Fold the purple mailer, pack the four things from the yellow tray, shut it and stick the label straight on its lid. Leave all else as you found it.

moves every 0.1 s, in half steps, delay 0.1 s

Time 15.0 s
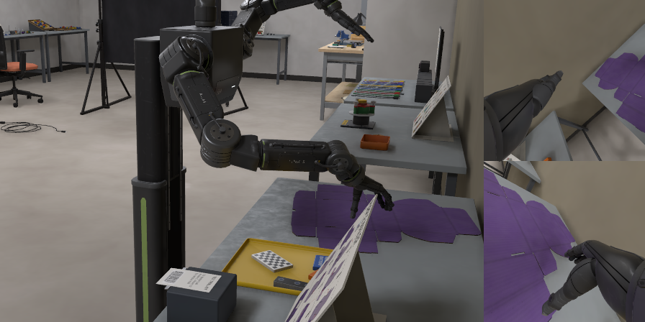C515 R588630622513599506590486541081t513490603i518589604m503590605r489590602l476588586e489581602 L590534770500600499407501536024t547412562i522380581m503371586r485378582l467399574e512509826

L504626472496528495500
L502624471496528495500
L502624471496528495500
L502624471496528495500
L504626472496528495500
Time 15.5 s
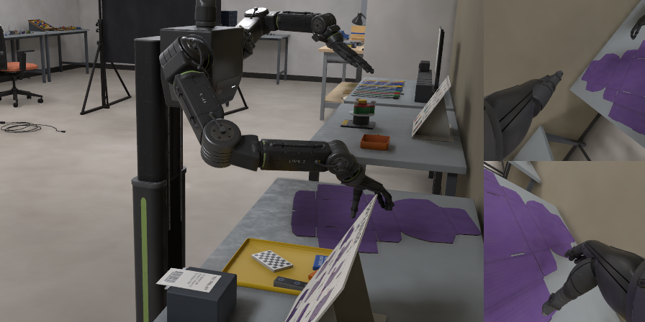C515 R589630622513599506590486541081t513490603i518589604m503590605r489590602l476588586e489582602 L592561765503600496416505555024t547412562i522380581m503371586r485378582l467399574e514518828

L504626472497528494500
L506626473497526494500
L504624472496526495500
L504624472496526495500
L504624472496528495500
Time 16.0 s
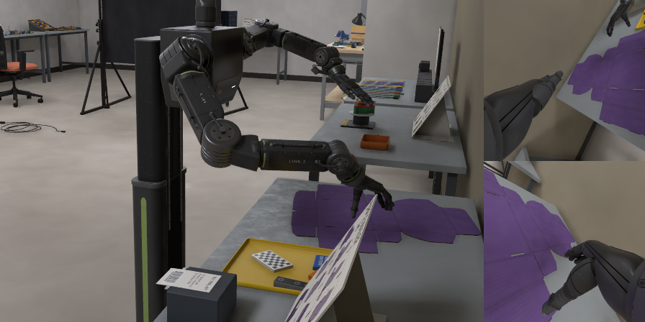C515 R589630622513599506590486541081t513490603i518589604m503590605r489590602l476588586e489582602 L593588759505600492429509570024t547412562i522380581m503371586r485378582l467399574e522529828

L504626472497528494500
L506624473497528494500
L506624473497526494500
L504624472496526495500
L504624472496526495500
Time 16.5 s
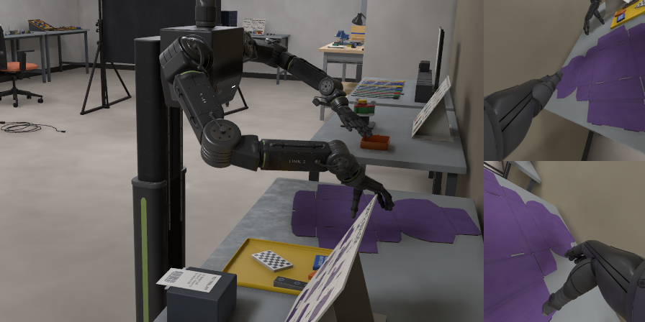C515 R589630622513599506590486541081t513490603i518589604m503590605r489590602l476588586e489582602 L595615753506599488446514583024t547412562i522380581m503371586r485378582l467399574e529548824

L505618475497526494500
L501584482498518495500
hold
L497512496
L498500499
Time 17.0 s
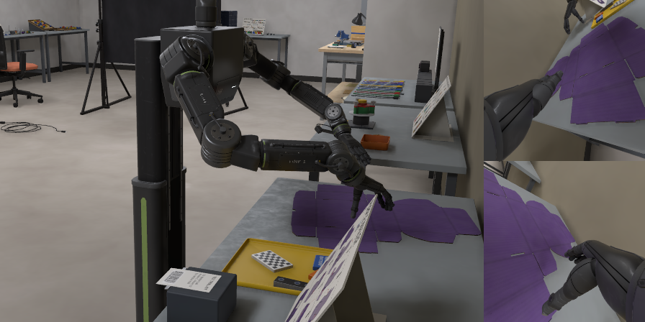C515 R589630622512599506590486541081t513490603i518589604m503590605r489590602l476588586e489582602 L596636748507599484459517590024t547412562i522380581m503371586r485378582l467399574e531566817

hold
hold
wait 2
L497496501
hold
hold
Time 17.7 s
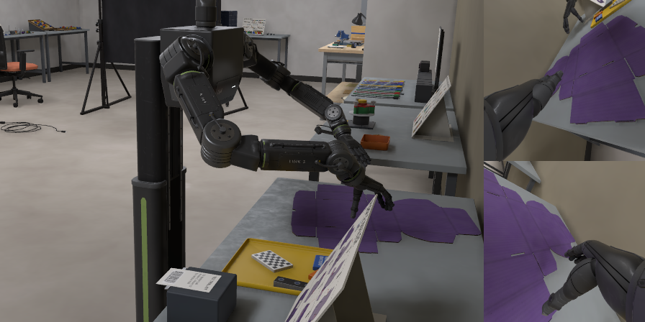C515 R589630622513599506590486541081t513490603i518589604m503590605r489590602l476588586e489582602 L596636748507599484460517590024t547412562i522380581m503371586r485378582l467399574e532566817

hold
R502518488497508510500 L507526504504494502500
R506538476492516518500 L518554510509486505500
R508554468490520526500 L525576512512480507500
R509560466489522528500 L527580513514480508500
